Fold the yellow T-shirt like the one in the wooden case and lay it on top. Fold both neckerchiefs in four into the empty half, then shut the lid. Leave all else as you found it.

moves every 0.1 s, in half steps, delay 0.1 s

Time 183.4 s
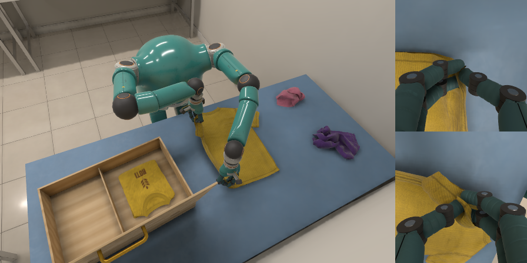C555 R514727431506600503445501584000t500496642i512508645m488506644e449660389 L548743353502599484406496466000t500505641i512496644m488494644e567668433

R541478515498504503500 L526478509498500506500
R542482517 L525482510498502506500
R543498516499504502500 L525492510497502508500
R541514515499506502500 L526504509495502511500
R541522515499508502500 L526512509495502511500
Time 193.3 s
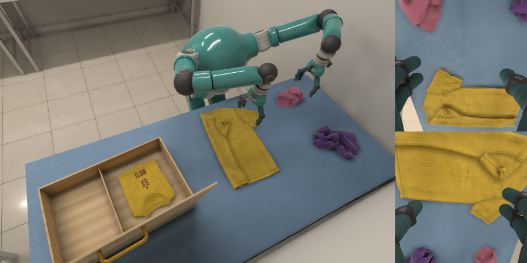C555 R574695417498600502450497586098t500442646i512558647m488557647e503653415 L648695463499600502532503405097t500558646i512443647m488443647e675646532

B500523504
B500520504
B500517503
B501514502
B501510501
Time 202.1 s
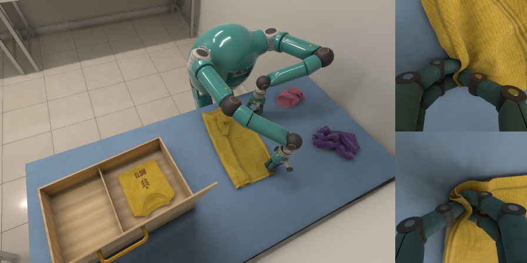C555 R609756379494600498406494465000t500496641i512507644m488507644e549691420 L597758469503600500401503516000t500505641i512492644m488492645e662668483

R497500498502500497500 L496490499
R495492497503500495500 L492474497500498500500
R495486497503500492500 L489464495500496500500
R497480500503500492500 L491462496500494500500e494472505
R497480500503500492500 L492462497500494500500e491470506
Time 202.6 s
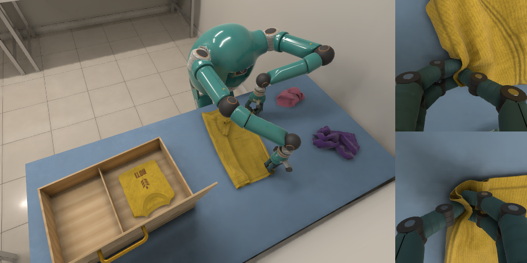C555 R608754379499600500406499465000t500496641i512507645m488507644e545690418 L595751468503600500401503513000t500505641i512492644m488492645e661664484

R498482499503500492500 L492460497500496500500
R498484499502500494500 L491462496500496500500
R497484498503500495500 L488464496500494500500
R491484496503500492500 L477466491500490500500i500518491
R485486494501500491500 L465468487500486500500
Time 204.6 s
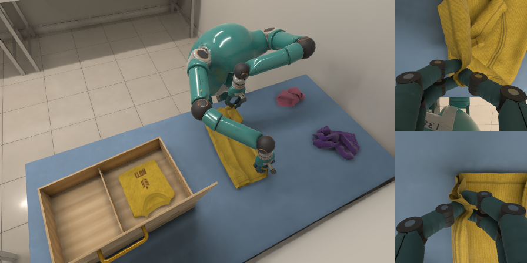C555 R594744373531595506411531465000t500496641i512507645m488507645e514689412 L559730454502600501407503463000t500505641i512493644m488493645e627652475

R483508496501498488500 L463512486500486500500
R485508494503500490500 L463512486499484502500
R485508494503500490500i500482491 L465514487499484502500
R486510495504500491500 L474522489499486502500
R488512496504500491500 L481530492498488503500
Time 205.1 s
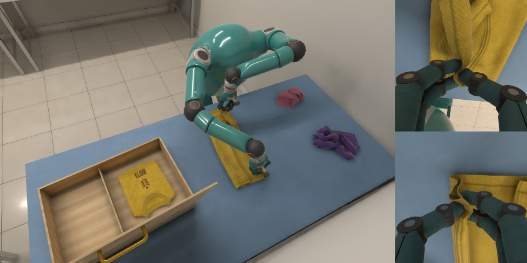C555 R590746371540591508415540465000t500496641i512507645m488507645e507693412 L550734451502600501413502451000t500505641i512493644m488493645e617655473

R492512494503500492500 L483532493498490506500
R492512497503498492500 L482532494498490506500e486512495
R492514497505498493500 L483534493498490506500
R491514496505500493500 L483532493498490506500
R492512497503500492500 L483534493498490506500
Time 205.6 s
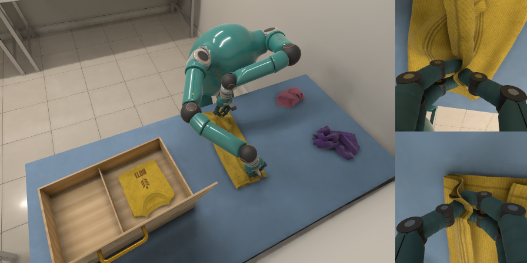C555 R588749370546588512419547466000t500496641i512507645m488507645e504696412 L545743449496600499418497442000t500505641i512493644m488493645e614660471

R491514496502500494500 L483532493498488506500
R492514497503498492500 L483532493499488504500
R494512498505498493500 L485530494498490503500
R496508499502500497500 L491520496
R500502500 L497506498
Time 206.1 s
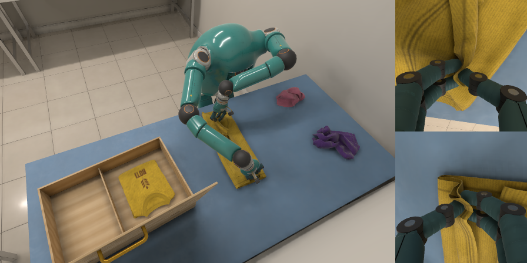C555 R586752370551585514422553467000t500496641i512507645m488507645e502699413 L541751447493600497424493435000t500505641i512493644m488493645e611664470

hold
R500500500
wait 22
R494502498501500498500
R487502493502500494500
R483502493503498492500
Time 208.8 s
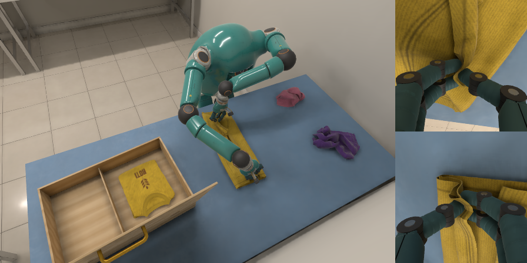C555 R585753369552584515423554467000t500496641i512507645m488507645e501700413 L541751447493600497424493436000t500505641i512493644m488493645e611664470

R483502493502498494500t500518490i500484492m500483492
R486502492502500497500t500512494i500488495m500488495
R487502493502500497500t500510495i500490496m500489496
R489502495502500497500t500506497i500493497m500493497
R489500495502500497500t500496501i500501500m500501500
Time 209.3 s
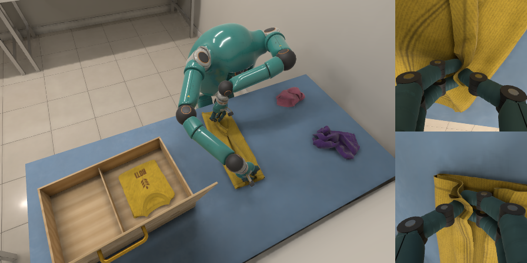C555 R581753367556581517425558468000t500496642i512507645m488507645e499701413 L541751447493600497424493436000t500505641i512493644m488493645e611664470

R489500495t500489503i500507501m500507501
R488500496501500498500t500489503i500507501m500508501
R488502496502500497500t500488503i500510501m500510501
R486500495t500494502i500506501m500506501
R485494494499500502500t500496500
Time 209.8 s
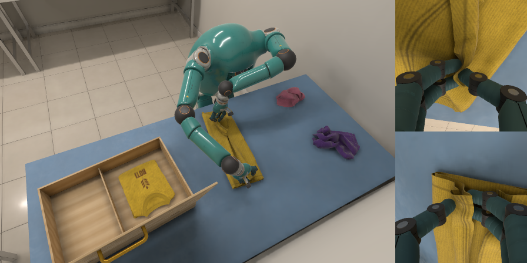C555 R578753366558579518427560469018t500482646i512517646m488516646e497702414 L541751447493600497424493436000t500505641i512493644m488493645e611664470

R483488493498500503500i500502500m500503500
R483484493497500505500t500499500m500502500
R480480493497500508500t500496500i500504500m500504500e493474500
R481464496497502515500
R481446499497502522500t500496500i500504500m500504500
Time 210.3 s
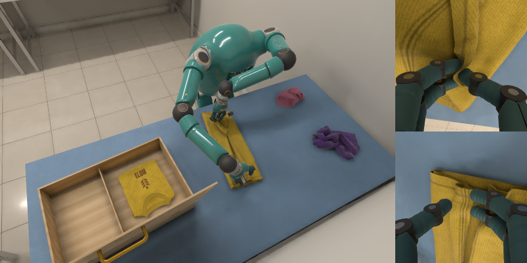C555 R573747364552584516422554467025t500478645i512520647m488521647e496696414 L541751447493600497424493436000t500505641i512493644m488493645e611664470

R482438502497502528500t500496500i500504500m500504500
R482438502496502529500t500496500i500504500m500504500
R482438502496500529500t500495500i500505500m500505500
R480440503497502528500
R479452509499514522500t500495500i500506500m500505500
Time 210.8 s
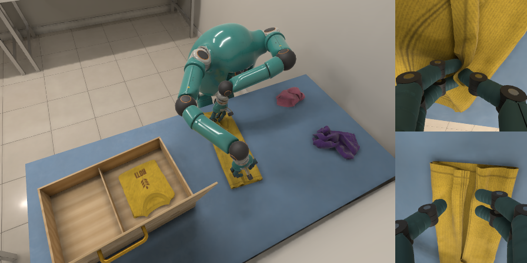C555 R567731365529595512411531467038t500472645i512526647m488527647e500683413 L541751447493600497424493436000t500505641i512493644m488493645e611664470

R477462515500524514500i500504500
R476468517501528513500t500495500i500506500m500506500
R476468517501530513500i500503500m500504500
R477466518499530512500t500494500i500506500m500506500 L500500500
R476466520499530512500t500496500i500504500m500504500
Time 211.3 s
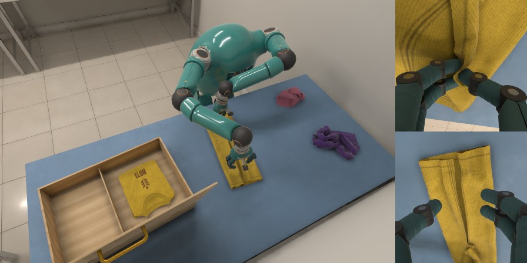C555 R560722369519598506402519492050t500466645i512533647m488533647e494677415 L541751447493600497424493436000t500505641i512493644m488493645e611664470

R474468519501530513500t500494500i500506500m500506500
R476468517501528513500t500497500i500504500m500504500
R477466518499528512500t500494500i500506500m500506500
R474466519498530513500t500496500i500504500m500504500
R476468517500530514500t500494500i500506500m500506500
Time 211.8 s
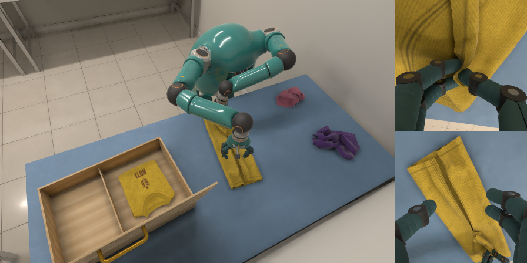C555 R553713374508600501402507519065t500458645i512540647m488540647e490671417 L541751447493600497424493436000t500505641i512493644m488493645e611664470

R476468517501530513500i500504500m500504500
R477466518501528513500t500494500i500506500m500506500
R477468518499528512500t500496500i500504500m500504500
R478474517500528507500t500495500i500505500m500505500
R478478517500528503500i500504500m500504500
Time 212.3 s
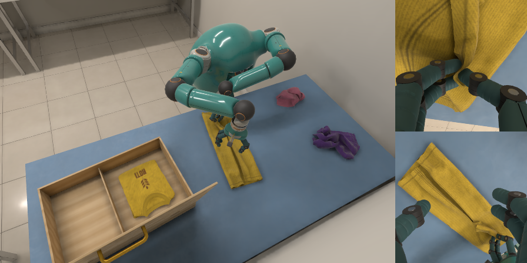C555 R546704379498600501411498545078t500452646i512547647m488547647e488667419 L541751447493600497424493436000t500505641i512493644m488493645e611664470

R480480515500526500500t500495500i500505500m500505500e479486512
R481482516500526500500t500497500e479488512
R481482516500526500500t500496500i500505500m500505500e483488510
R481482516501526498500i500503500m500503500
R480480515501526498500t500495500i500504500m500504500
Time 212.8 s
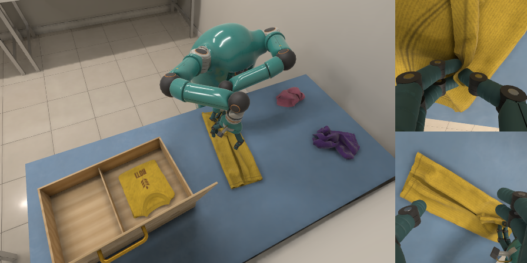C555 R541699384498600501425498566090t500446646i512553647m488553647e483664422 L541751447493600497424493436000t500505641i512493644m488493645e611664470

R480480515500526500500t500497500
R481480516500526500500t500495500i500505500m500505500
R481480516500526500500t500497500i500503500m500503500
R480482515502526501500t500495500i500505500m500505500
R480482515502524501500t500497500
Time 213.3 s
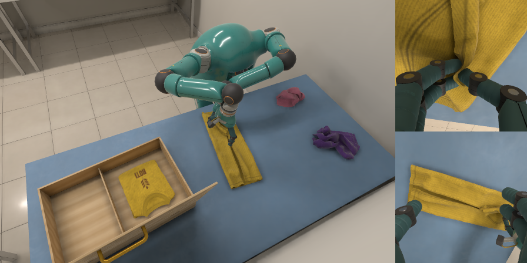C555 R535694388499600502444497582101t500440646i512558647m488558647e478662425 L541751447493600497424493436000t500505641i512493644m488493645e611664470

R489490509500514500500
hold
R500500500
R500500500500500500500
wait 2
L497500498t500483490i500516492m500517492
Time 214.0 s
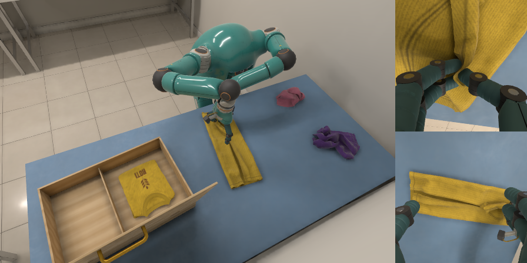C555 R534692389499600502449498586105t500438646i512561647m488561647e476662426 L541751447493600497424493436000t500505641i512493644m488493645e611664470

L492502494t500485492i500514494m500515493
L490502493t500490495i500510496m500510495
L493502493t500502501i500500499m500500499
L493502493t500510504i500493502m500493502
L492502494t500512504i500491502m500492502
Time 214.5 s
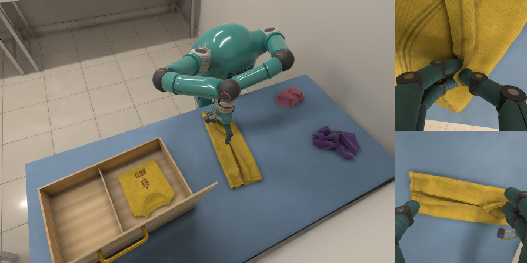C555 R534692389499600502449498586105t500438646i512561647m488561647e476662426 L539751445493600497424493436000t500506642i512492645m488491645e609666470

L490502493t500513503i500490502m500490501
L491502491t500506501i500495501m500495500
L492500494
L492498494
L492496494
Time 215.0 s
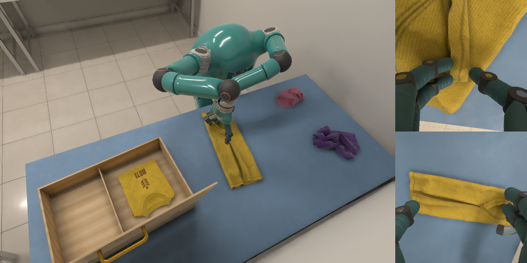C555 R534692389499600502449498586105t500438646i512561647m488561647e476662426 L537751444493600497424493436019t500519646i512483647m488483646e606667470

L492496494
L493496495
L493498495
L492498494
L492496494t500502500i500498500m500498500
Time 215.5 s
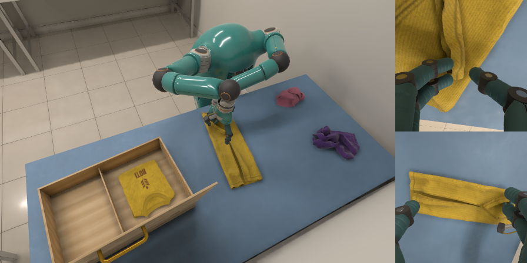C555 R534692389499600502449498586105t500438646i512561647m488561647e476662426 L535751442493600497424493435019t500519646i512483647m488483646e604668470

L497484498
L502470501t500503500i500496500m500496500
L504464501
L504464501t500503500i500496500m500497500
L503464502m500498500
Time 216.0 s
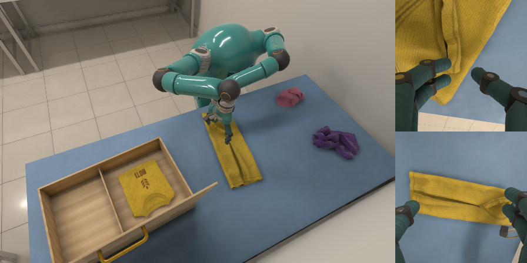C555 R534692389499600502449498586105t500438646i512561647m488561647e476662426 L535744442493600497424493436025t500522646i512479647m488479646e605664471

L502464501t500503500i500497500m500497500
L503466502
R503500500 L508466503502498501500t500504500i500497500m500496500
R512500504 L529466504503492500500i500497500
R519500508500502500500 L554468507502484497500t500503500i500497500m500497500
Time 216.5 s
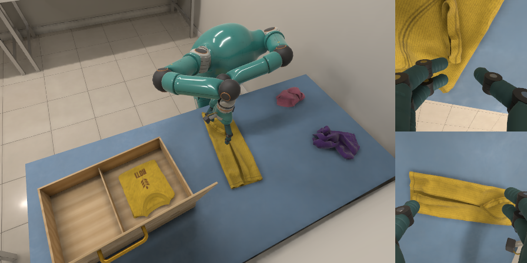C555 R534692389499600502449498586105t500438646i512561647m488561647e477662426 L536735442493600498425493434034t500526646i512475647m488475646e609659472

R523500512 L567468509502480497500t500504500i500496500m500496500
R523500512500502500500 L567468509501480498500
R525500510 L567468509502480497500t500505500i500495500m500495500e555464520
R525500510500502500500 L566470510504480498500t500503500
R523500512 L565468509504482498500t500505500i500495500m500495500
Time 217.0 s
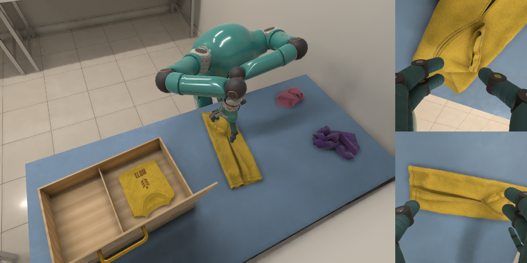C555 R540693392499600502450497587105t500438646i512561647m488561647e481662424 L554726445496600498438496422045t500532646i512470647m488470647e625650476

R523498512500502500500 L566468508502482497500
R523500512 L567470509502480497500t500505500i500495500m500495500
R525500510500502500500 L566470510502480497500
R525500510 L566468510504480498500t500505500i500495500m500495500
R523498509e514490498 L567468509504480498500
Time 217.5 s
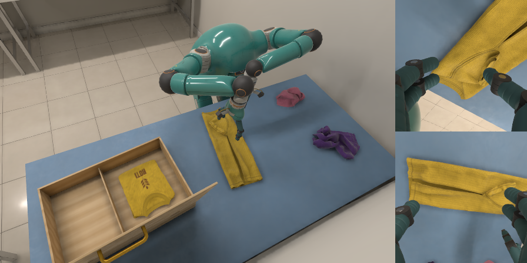C555 R547692395498600502452497588105t500438646i512561647m488561647e485661422 L572717447498600499453498412056t500537646i512464647m488464647e639644483

R522500511500502500500 L566468508502480497500t500505500i500495500m500495500
R523500512 L566468508503482495500
R523502512500502500500 L566470508502482497500t500505500i500495500m500495500
R523500509 L566470508502480497500m500496500e539482538
R523500512 L561474507501476498500t500505500i500495500m500495500
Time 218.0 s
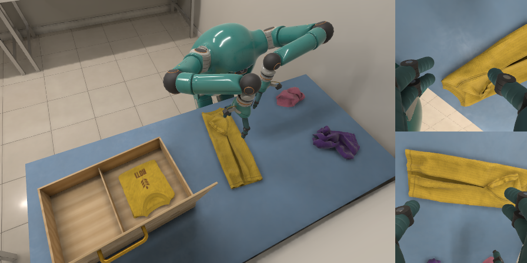C555 R553693398498600502453497588105t500438646i512561647m488561647e489660421 L590709449500600501470501405069t500544646i512458647m488458647e652639493

R522498513 L556478503501474498500m500496500
R522500513 L554480500503474500500t500504500i500495500m500495500
R522500513 L553480498500474500500t500504500i500496500m500496500
R522500513 L554480500500474500500t500505500i500495500m500495500
R521500515 L554480500500474500500
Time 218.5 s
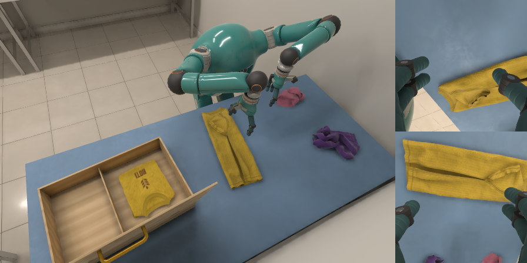C555 R559692402498600502453497588105t500438646i512561647m488561647e493659420 L606703450500600502494502400081t500550646i512452647m488451647e660638501

R522500513 L554480500500474500500t500504500i500495500m500496500
R522500513 L554480500500474500500m500497500
R522500513 L554480500501474498500t500504500i500495500m500495500e518494530
R522500513 L554482500501474498500m500497500
R522500513 L554480500500474500500t500505500i500496500m500495500e527510521
